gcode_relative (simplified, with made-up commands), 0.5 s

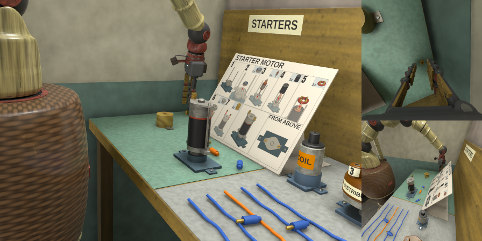R 689 420 58, 4 23 -97, 19 95 23, 32. Camera 61 -741 347, 44 86 -27, 90 -44 6

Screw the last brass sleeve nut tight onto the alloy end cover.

G91 G1 X0.6 Y6.6 Z-25.4 A1.4 B-0.1 C0.0 S32.0
